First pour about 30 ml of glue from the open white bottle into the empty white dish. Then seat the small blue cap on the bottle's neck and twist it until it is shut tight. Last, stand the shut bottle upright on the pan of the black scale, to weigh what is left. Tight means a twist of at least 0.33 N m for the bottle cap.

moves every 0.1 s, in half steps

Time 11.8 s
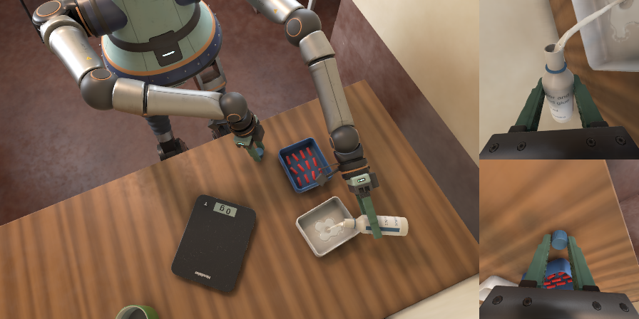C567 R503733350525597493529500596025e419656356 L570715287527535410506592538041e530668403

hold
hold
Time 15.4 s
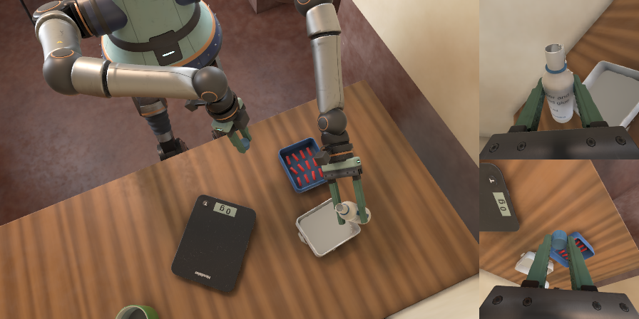C567 R493699342524597490541499591024e407639356 L554707293516537409417555508041e536652411

R454422460500516500500 L410488521498514533500e516480527
R451436457500516502500 L400488523501518531500e516484527
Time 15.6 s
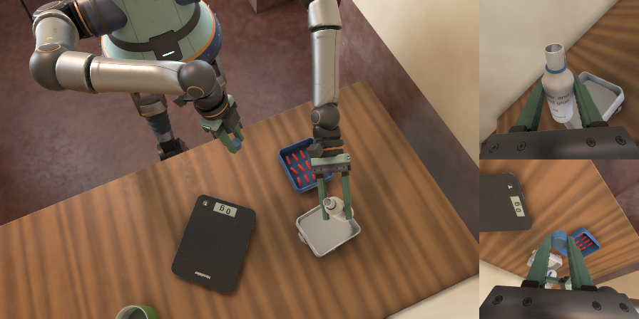C567 R488690337523596488547500589024e403635356 L544705295507537408411544511041e537649414

R446450452500516502500 L395490524501520531500e520496528
R441470448500516500500 L395490524499520529500
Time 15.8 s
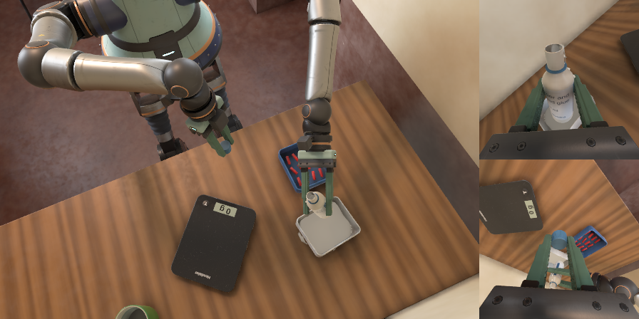C567 R484686333522597487550500586024e399632355 L535704297499538408408536516041e539648417

R437484445500514500500 L394494528500522525500
R446498452500512500500 L394498528503524523500
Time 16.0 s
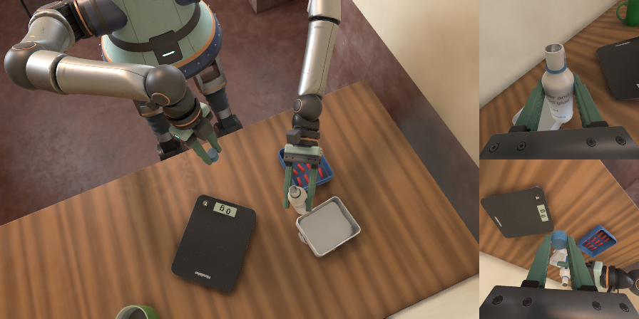C567 R475683326522597485557500582024e393632354 L521703301485537408406524525041e541649419

R461504466500510500500 L394500528503524521500
R480506483 L392502527502526517500
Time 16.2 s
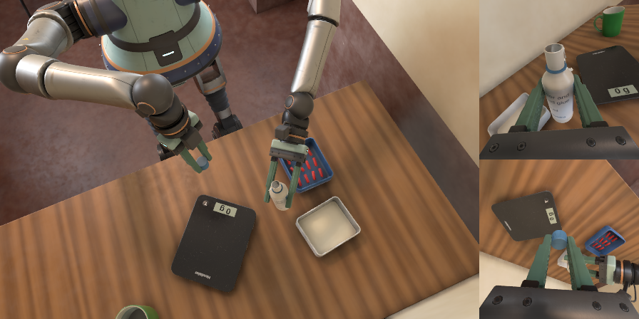C567 R471683322521597485560500580024e390633352 L509703304474537411407516534041e543652420

L390504529502528515500
L390506531505528512500
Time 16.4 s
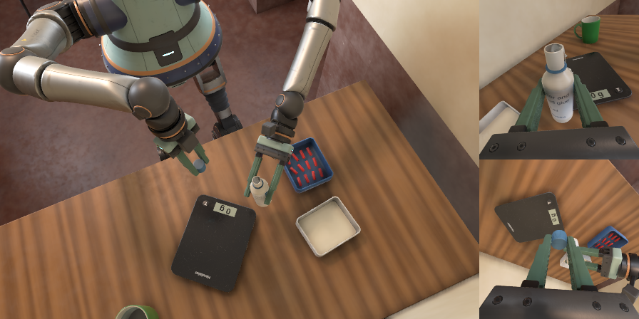C567 R470683321521597484560500580024e389633352 L497704307463536414410510543041e544656420

R500500500 L390508531504530509500
L390508531504530509500
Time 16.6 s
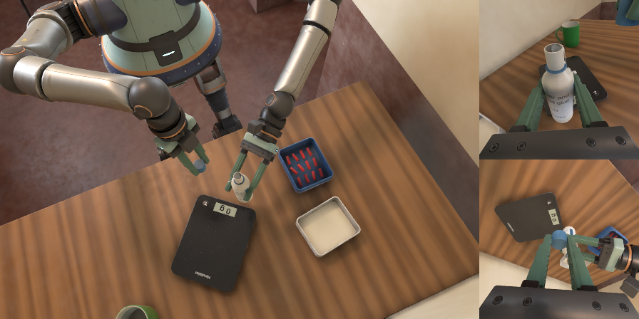C567 R470683321521597484560500580024e389633352 L488704310455536418414507550041e543658419

L393510532504530509500
L415506527502524507500e492538484
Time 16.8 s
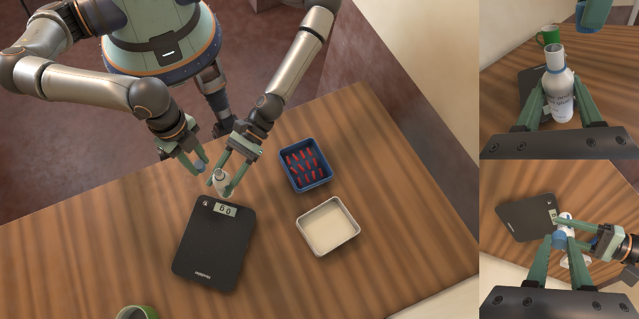C567 R470683321521597484560500580024e389633352 L473706314442535426422502562041e542663417

L440504518501518504500e493530488
L469502511e494518490
